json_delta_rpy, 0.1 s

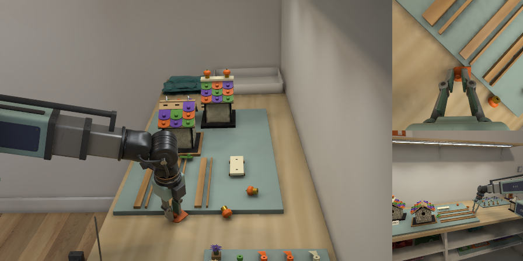R 231 -544 27, 33 0 -94, 70 -67 25, 17. Base. Camera -977 -720 730, 93 8 -36, 6 -100 -5

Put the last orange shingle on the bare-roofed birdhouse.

{"arm": {"grip": 0.00}}
